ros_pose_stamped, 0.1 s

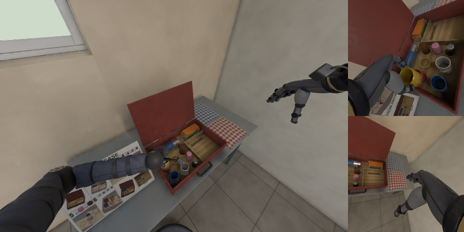R 450 -414 564, 0 0 -100, 100 0 0, 96, tips 15 -12 123, 21 106 124, 4 106 125, -13 107 122, -28 104 102. L 468 34 196, 1 0 -100, -99 13 -1, 47, tips 16 -14 125, 24 -76 125, 6 -76 125, -10 -43 56, -22 -42 51. Base. Head -3 42. Camera 135 -4 827, 74 -4 -67, -5 -100 0
right_pose: {position: {x: 0.4496, y: -0.4139, z: 0.5636}, orientation: {x: 0.707, y: 0.707, z: 0.000, w: 0.001}}
right_gripper: {position: 0.0960}
right_thumb: {thumb_x: 0.0149, thumb_y: -0.0121, thumb_z: 0.1231}
right_index: {index_x: 0.0211, index_y: 0.1057, index_z: 0.1242}
right_middle: {middle_x: 0.0039, middle_y: 0.1063, middle_z: 0.1253}
right_ring: {ring_x: -0.0125, ring_y: 0.1067, ring_z: 0.1216}
right_little: {little_x: -0.0282, little_y: 0.1044, little_z: 0.1022}
left_pose: {position: {x: 0.4677, y: 0.0343, z: 0.1957}, orientation: {x: -0.658, y: 0.753, z: -0.002, w: 0.004}}
left_gripper: {position: 0.0474}
left_thumb: {thumb_x: 0.0155, thumb_y: -0.0140, thumb_z: 0.1247}
left_index: {index_x: 0.0242, index_y: -0.0765, index_z: 0.1254}
left_middle: {middle_x: 0.0060, middle_y: -0.0762, middle_z: 0.1254}
left_ring: {ring_x: -0.0100, ring_y: -0.0431, ring_z: 0.0558}
left_little: {little_x: -0.0218, little_y: -0.0416, little_z: 0.0511}
base: {forward: 0.0000, left: 0.0000, turn_left: 0.000}
head: {pan: -0.048, tilt: 0.729}

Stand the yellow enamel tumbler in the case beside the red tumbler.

right_pose: {position: {x: 0.4490, y: -0.4139, z: 0.5637}, orientation: {x: 0.707, y: 0.707, z: 0.000, w: 0.001}}
right_thumb: {thumb_x: 0.0149, thumb_y: -0.0120, thumb_z: 0.1231}
left_pose: {position: {x: 0.5065, y: 0.0053, z: 0.1846}, orientation: {x: -0.666, y: 0.746, z: -0.002, w: 0.004}}
left_gripper: {position: 0.0325}
left_thumb: {thumb_x: 0.0163, thumb_y: -0.0330, thumb_z: 0.1216}
left_index: {index_x: 0.0228, index_y: -0.0671, index_z: 0.1243}
left_middle: {middle_x: 0.0060, middle_y: -0.0658, middle_z: 0.1231}
left_ring: {ring_x: -0.0103, ring_y: -0.0425, ring_z: 0.0558}
left_little: {little_x: -0.0214, little_y: -0.0416, little_z: 0.0510}
base: {forward: -0.0001, left: 0.0000, turn_left: 0.000}
